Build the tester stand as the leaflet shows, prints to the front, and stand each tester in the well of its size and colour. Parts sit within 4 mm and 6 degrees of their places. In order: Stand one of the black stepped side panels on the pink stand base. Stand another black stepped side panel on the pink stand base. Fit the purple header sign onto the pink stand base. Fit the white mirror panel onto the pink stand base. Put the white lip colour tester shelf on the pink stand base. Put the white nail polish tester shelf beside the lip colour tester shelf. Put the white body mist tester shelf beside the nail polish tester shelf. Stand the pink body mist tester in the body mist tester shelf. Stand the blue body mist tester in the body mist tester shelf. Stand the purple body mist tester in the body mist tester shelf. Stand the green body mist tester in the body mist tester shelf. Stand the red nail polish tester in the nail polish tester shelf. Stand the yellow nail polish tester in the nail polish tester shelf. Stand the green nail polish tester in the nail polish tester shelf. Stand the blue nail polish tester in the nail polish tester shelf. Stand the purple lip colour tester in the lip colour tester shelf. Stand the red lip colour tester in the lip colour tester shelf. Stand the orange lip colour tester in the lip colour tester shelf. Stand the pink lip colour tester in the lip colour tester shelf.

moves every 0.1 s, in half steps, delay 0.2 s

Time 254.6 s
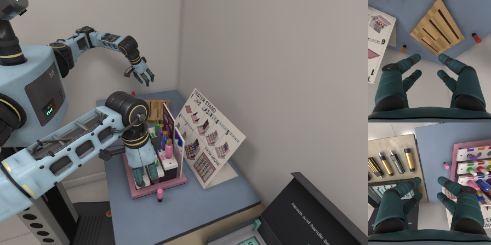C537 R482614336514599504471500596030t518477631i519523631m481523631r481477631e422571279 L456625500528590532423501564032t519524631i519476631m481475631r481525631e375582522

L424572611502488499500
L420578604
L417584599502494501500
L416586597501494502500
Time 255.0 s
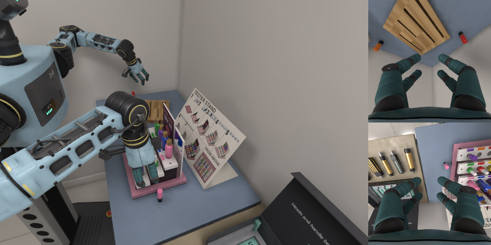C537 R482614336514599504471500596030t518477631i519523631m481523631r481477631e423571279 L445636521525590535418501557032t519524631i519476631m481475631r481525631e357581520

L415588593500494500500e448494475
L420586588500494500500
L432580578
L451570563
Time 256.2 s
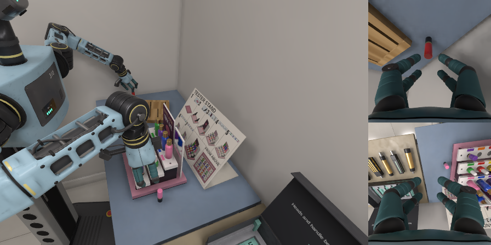C537 R482614337514599504471500596030t518477631i519523631m481523631r481477631e423571279 L422666551523590537415500552032t519524631i519476631m481475631r481525631e344579515

hold
L499498496
hold
hold
hold
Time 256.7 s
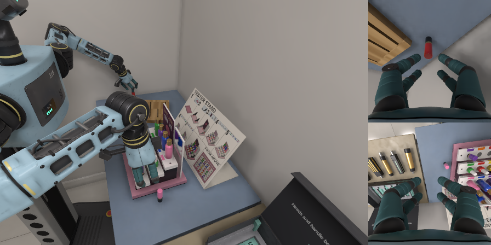C537 R482614337514599504471500596030t518477631i519523631m481523631r481477631e423571279 L422666551523590537415500552032t519524631i519476631m481475631r481525631e344579515

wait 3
L508516508
L519534518
L521546523
L518546520t500495500i500505500m500505500r500495500
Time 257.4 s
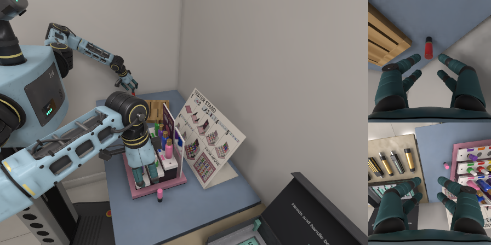C537 R482614336514599504471500596030t518477631i519523631m481523631r481477631e423571279 L423667551523590537415500552032t519524631i519476631m481475631r481525631e345579515

L509530512
Li500505500r500495500
L498502501t500496500i500505500m500505500r500495500
Lt500496500i500505500m500505500r500495500
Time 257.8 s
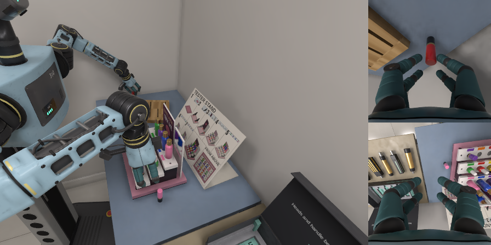C537 R483615337514599504471500596030t518477631i519523631m481523631r481477631e423571279 L426674555523590537415500552025t519520631i519479631m481479631r481521631e352581518

Lt500496500i500505500r500495500
Li500503500m500505500r500495500
Lt500501500i500500499m500504500r500495500
Lm500505500r500495500
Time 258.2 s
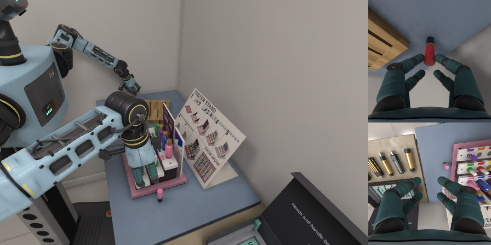C537 R482614336514599504471500596030t518477631i519523631m481523631r481477631e423571279 L426674555523590537415500552018t519517631i519483632m481484631r481516631e352581518

Lm500505500r500495500
Lr500495500
Lm500505500r500495500
Li500499500m500505500r500495500
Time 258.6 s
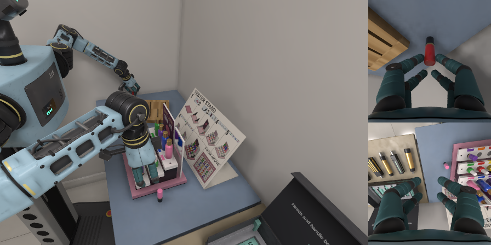C537 R482614337514599504471500596030t518477631i519523631m481523631r481477631e423571279 L426674555523590537415500552020t519518631i519482631m481490631r481510631e353581518

Lr500496500
Lt500497499i500503499m500503498r500496498
Lt500490496i500514495m500513493r500487493
Lt500484493i500523490m500521487r500479487
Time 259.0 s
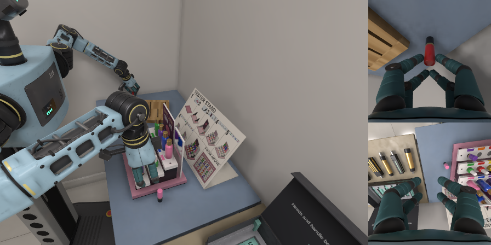C537 R482614337514599504471500596030t518477631i519523631m481523631r481477631e423571279 L426674555523590537415500552020t519518631i519482631m481493631r481507631e353581518

Lt500484493i500525488m500524486r500477485
L498494499i500524489m500523487r500477486
L499476496500502500500
L504454491e480500493
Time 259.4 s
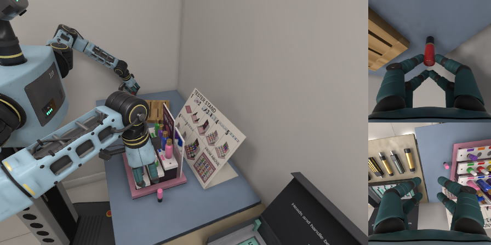C537 R482614337514599504471500596030t518477631i519523631m481523631r481477631e423571279 L426674555523590537415500552015t519515630i519484630m481494630r481504630e353581518

L523440471
L546436446500502500500
L568438422
L582440406500504500500
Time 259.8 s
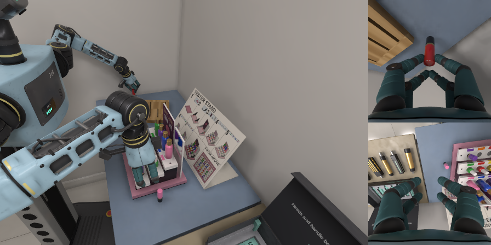C537 R482614337514599504471500596030t518477631i519523631m481523631r481477631e423570279 L428667552523590537415500553015t519515630i519484630m481494630r481504630e350581517

L593442397
L593444392499504498500
L591444391499506498500
L589442389499506498500
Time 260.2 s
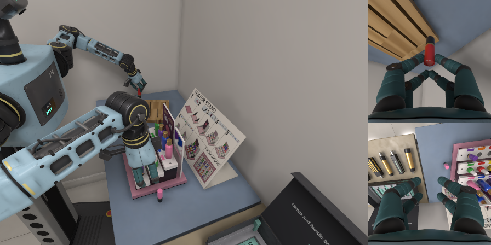C537 R483615337514599504471500596030t518477631i519523631m481523631r481477631e423570279 L442657537524590536416500554014t519515630i519484630m481494630r481504630e356581519

L581440385499508498500
L576440380498510499500
L564438375498514499500
L555438372497516497500
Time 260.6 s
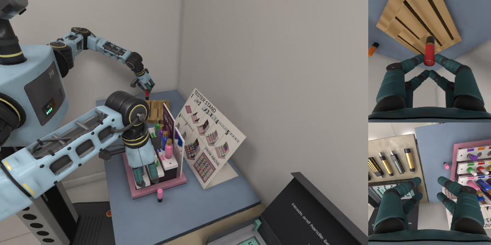C537 R482614337514599504471500596030t518477631i519523631m481523631r481477631e423570279 L459647516526590535419501558014t519515630i519484630m481494630r481504630e374583522

L542438369497520497500
Re503500503 L530438366497522497500e583490486
L517438363497524497500e580482483
L509438361497526497500
